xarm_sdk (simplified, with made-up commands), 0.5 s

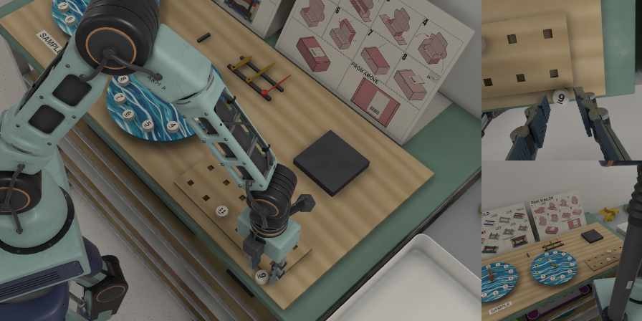R 411 -180 67, -1 0 -100, 49 -87 0, 38. Base. Camera 187 -651 1192, 20 53 -83, 94 -35 0
arm.set_servo_cartesian([411.2, -180.4, 66.7, -179.7, 0.3, 29.5])
arm.set_gripper_position(236)
base.move(0.0, 0.0, 0.0)

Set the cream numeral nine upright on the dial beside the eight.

arm.set_servo_cartesian([406.1, -181.2, 54.2, -179.6, 0.3, 29.5])
base.move(0.1, 0.1, 0.0)
